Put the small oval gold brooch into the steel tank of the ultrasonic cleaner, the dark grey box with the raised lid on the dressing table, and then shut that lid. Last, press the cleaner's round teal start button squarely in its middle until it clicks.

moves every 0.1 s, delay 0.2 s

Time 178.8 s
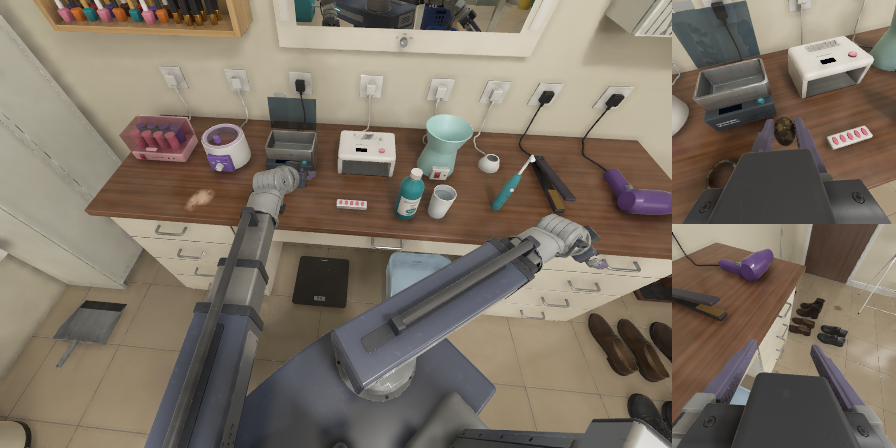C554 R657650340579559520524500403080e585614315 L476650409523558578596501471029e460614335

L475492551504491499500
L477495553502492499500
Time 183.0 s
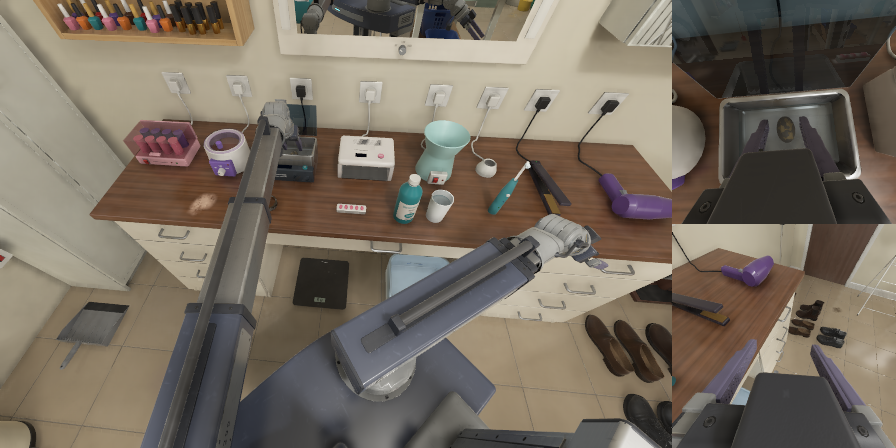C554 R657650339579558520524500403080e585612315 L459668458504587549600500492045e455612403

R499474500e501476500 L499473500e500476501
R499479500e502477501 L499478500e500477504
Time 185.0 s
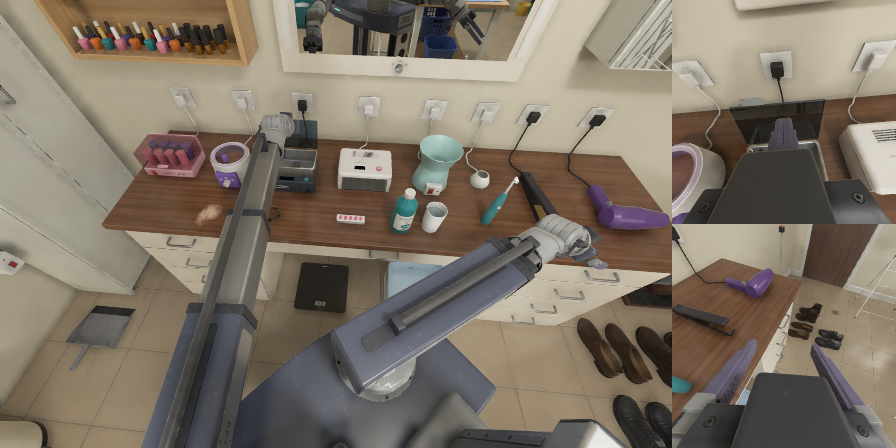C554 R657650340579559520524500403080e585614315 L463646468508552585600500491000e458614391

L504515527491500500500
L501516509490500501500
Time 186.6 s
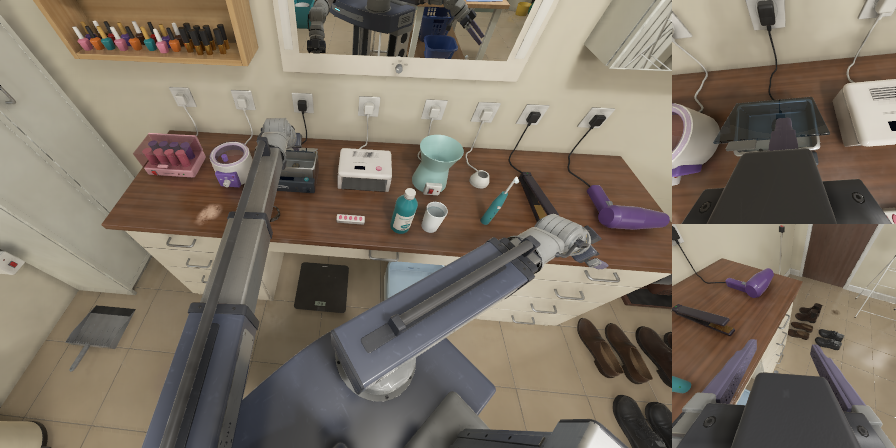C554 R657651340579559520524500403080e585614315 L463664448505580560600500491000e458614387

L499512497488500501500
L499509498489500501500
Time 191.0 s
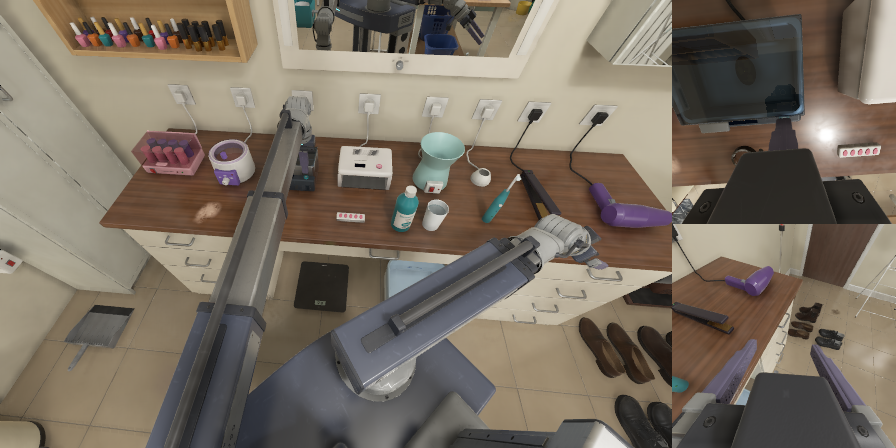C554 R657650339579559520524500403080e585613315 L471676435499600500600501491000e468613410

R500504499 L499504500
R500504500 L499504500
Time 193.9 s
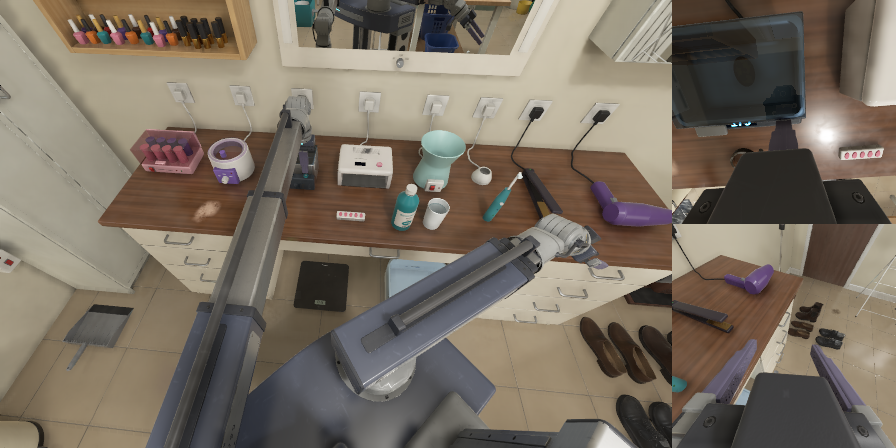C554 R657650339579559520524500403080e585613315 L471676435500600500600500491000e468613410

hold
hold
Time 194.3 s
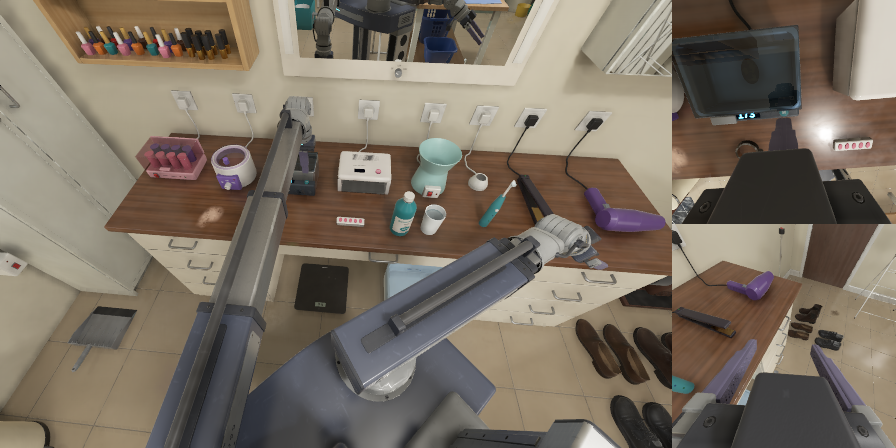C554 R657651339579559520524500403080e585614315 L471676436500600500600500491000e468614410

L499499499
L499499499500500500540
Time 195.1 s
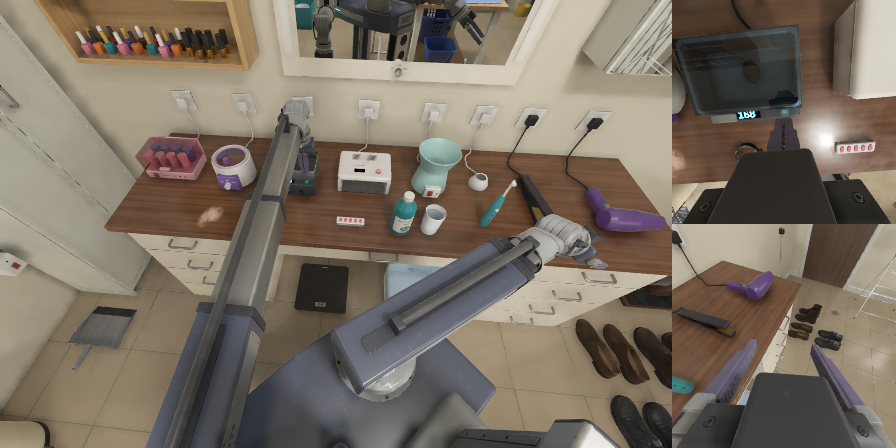C554 R657651339579559520524500403080e585613315 L470676434500600509600500491006e468613404

L496488492518500498540
L496485492519500498540
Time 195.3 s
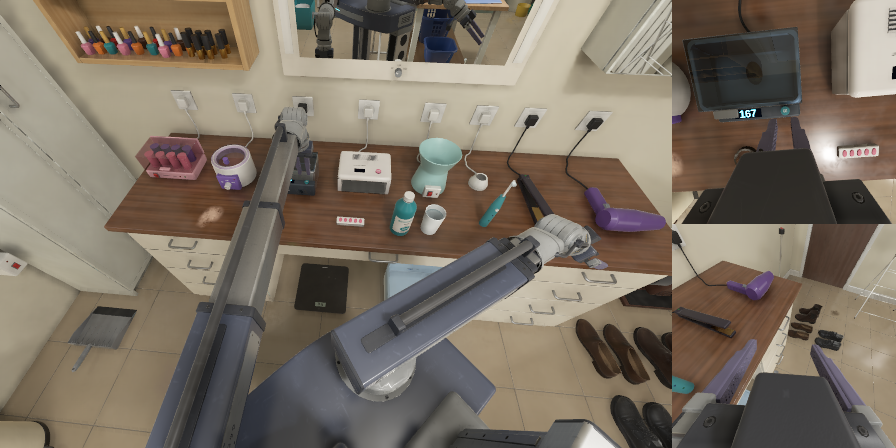C554 R657651339579559520524500403080e585613315 L470675432501598521600500491024e466613394

L497483492519500498538
L497481491518500498500
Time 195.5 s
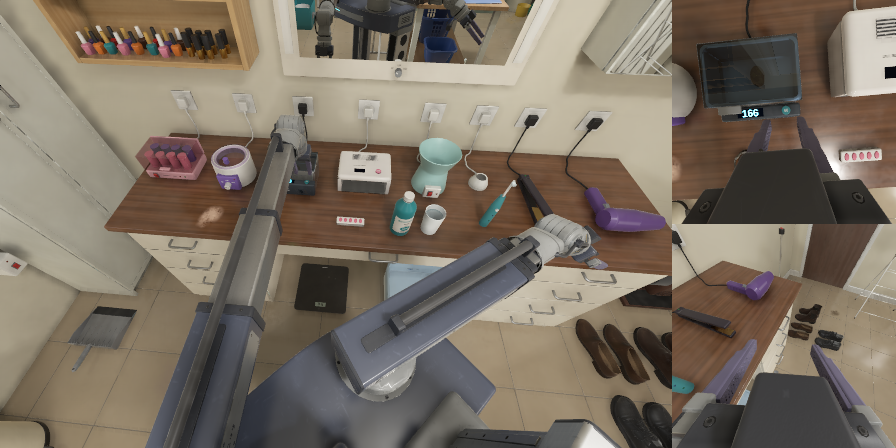C554 R657651339579559520524500403080e585613315 L469673431503594533600500491042e465613385

L497479491518500498500
L496477491518500498500
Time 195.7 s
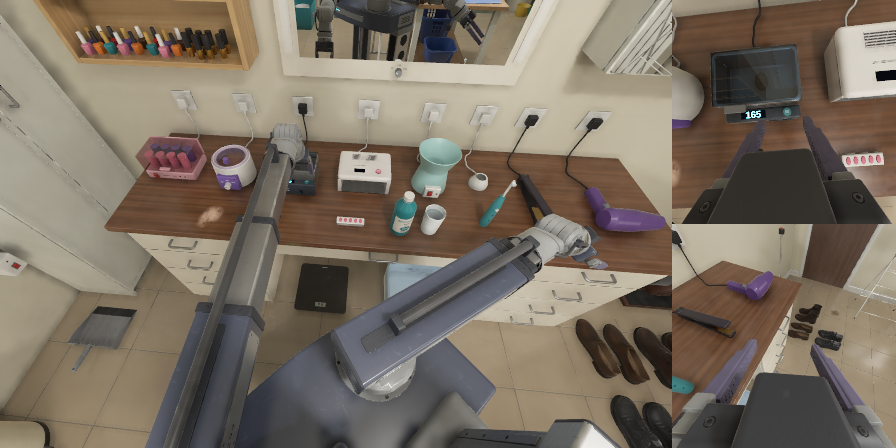C554 R657651340579559520524500403080e585614315 L469669429504588547600500491064e463614372

L496477492517500498500
L496478493515500499500
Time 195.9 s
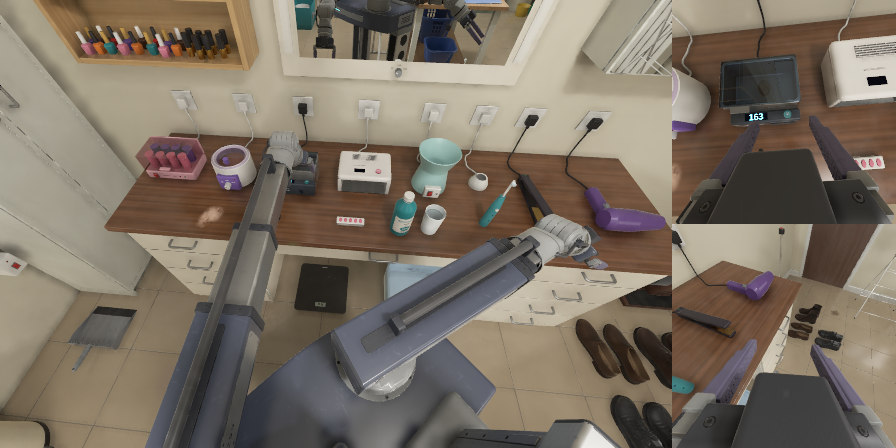C554 R657651340579559520524500403080e585614315 L468666428505583555600500491078e463614368

L497482495512500499500
L498486497508500499500
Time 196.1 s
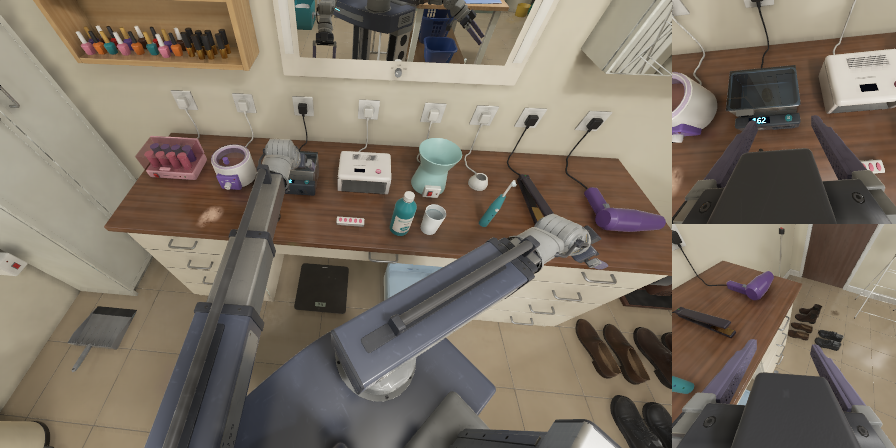C554 R657651340579559520524500403080e585614315 L468660426506574567600500491080e462614358

L498492499505500499500
hold
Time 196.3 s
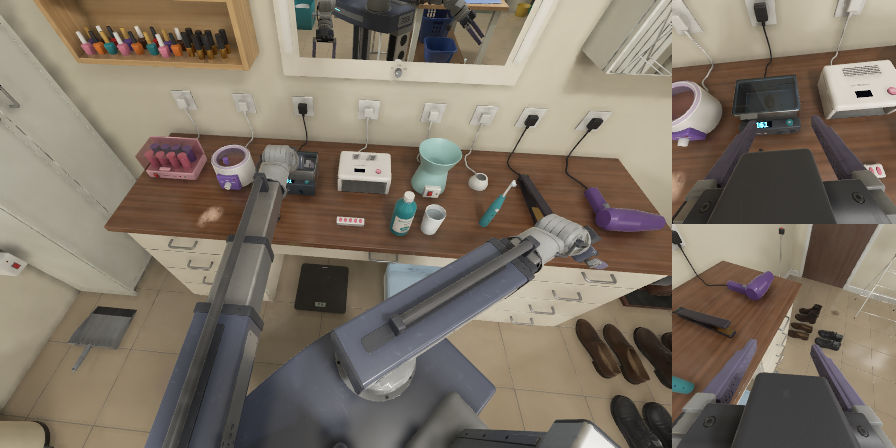C554 R657651340579559520524500403080e585614315 L467658425506570571600500491080e461614355

L499499499
hold
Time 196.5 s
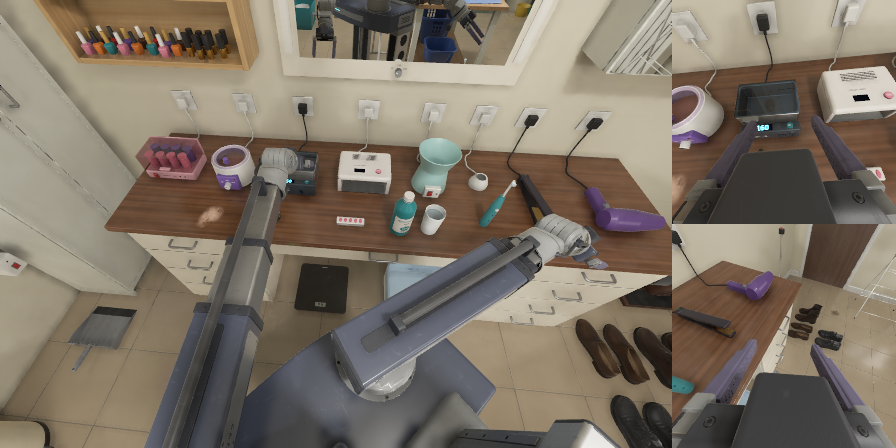C554 R657651340579559520524500403080e585614315 L467656425507567574600500491080e461614354

hold
hold
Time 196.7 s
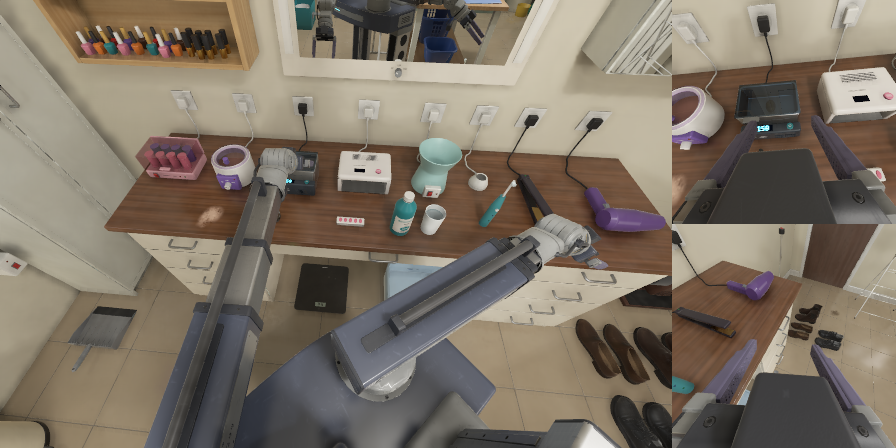C554 R657651340579559520524500403080e585614315 L467656425507567574600500491080e461614353

hold
hold
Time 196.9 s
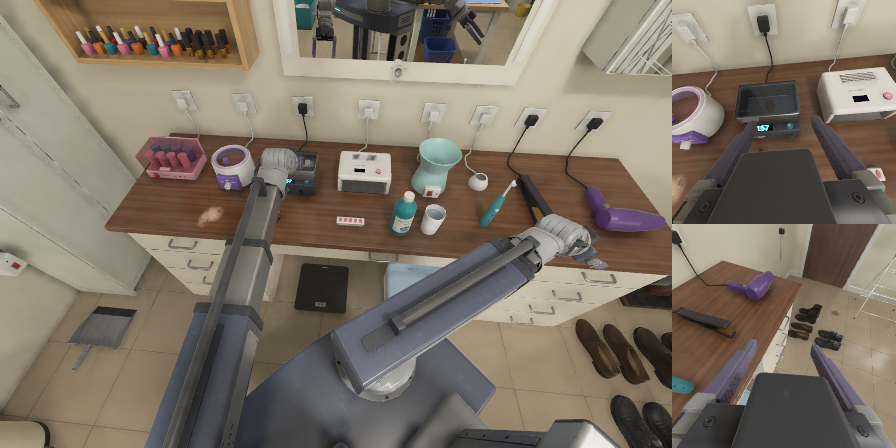C554 R657651340579559520524500403080e585614315 L467656424507567574600500491080e461614353

hold
hold
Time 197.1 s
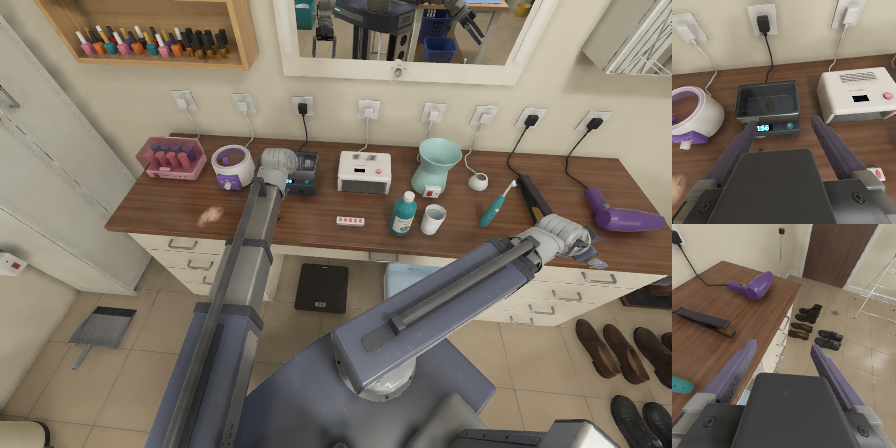C554 R657651340579559520524500403080e585614315 L467656424507567574600500491080e461614353

hold
hold
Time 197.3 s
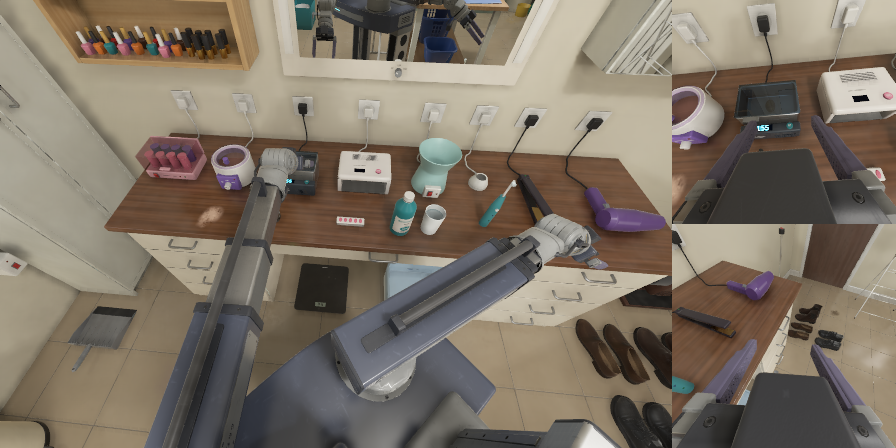C554 R657651340579559520524500403080e585614315 L467656424507567574600500491080e461614353

hold
hold
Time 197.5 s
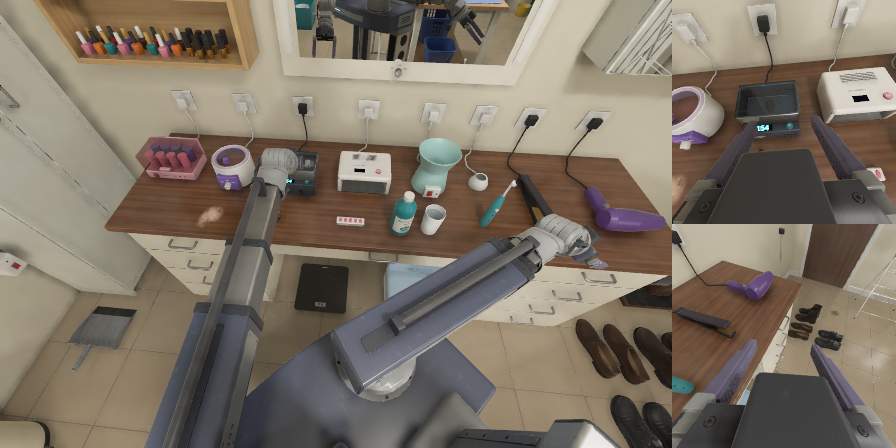C554 R657651340579559520524500403080e585614315 L467656424507567574600500491080e461614353

hold
hold
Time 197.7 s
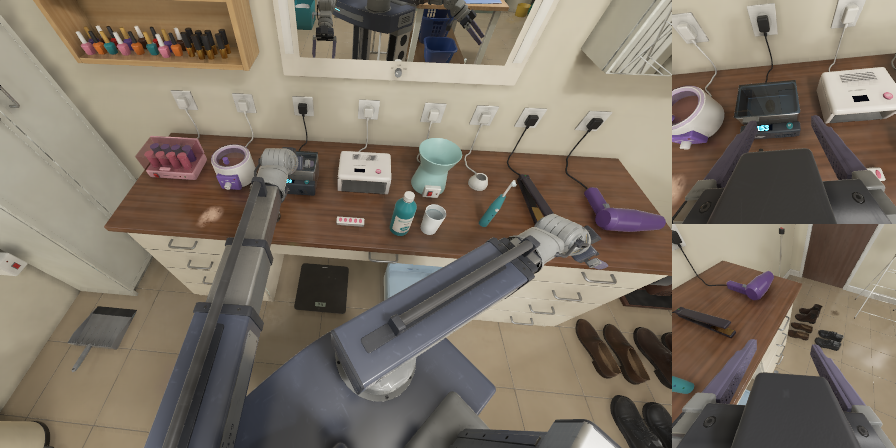C554 R657651340579559520524500403080e585614315 L467656424507567574600500491080e461614353

hold
hold
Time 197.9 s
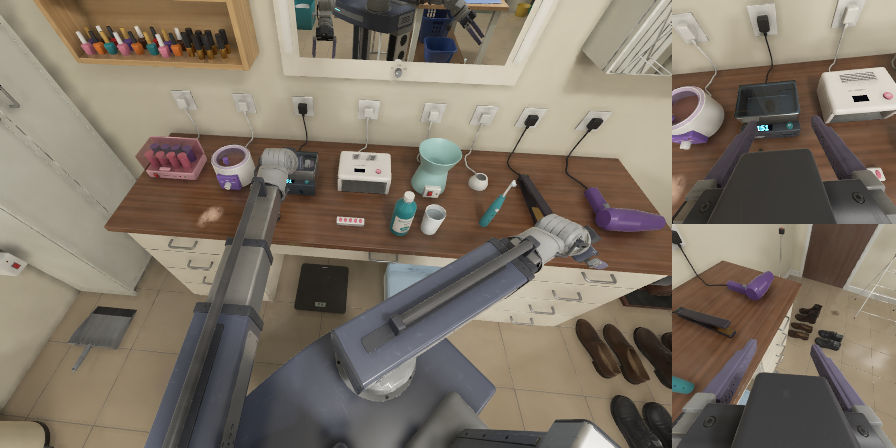C554 R657651340579559520524500403080e585614315 L467656424507567574600500491080e461614353

hold
hold
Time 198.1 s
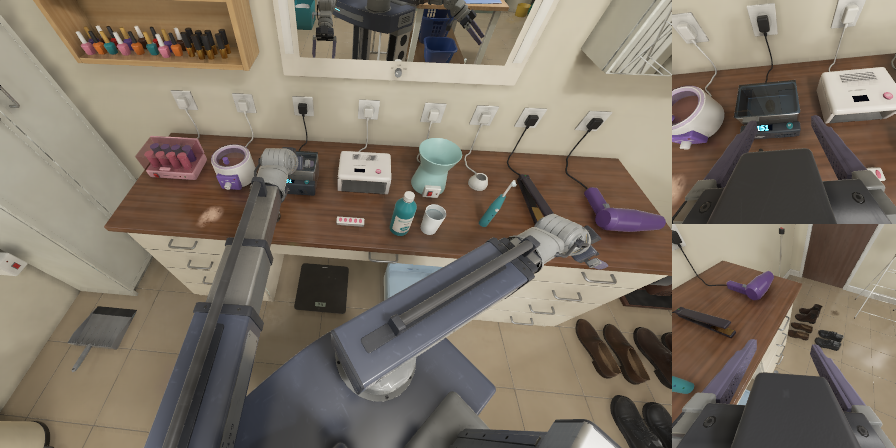C554 R657651340579559520524500403080e585614315 L467656424507567574600500491080e461614353

done
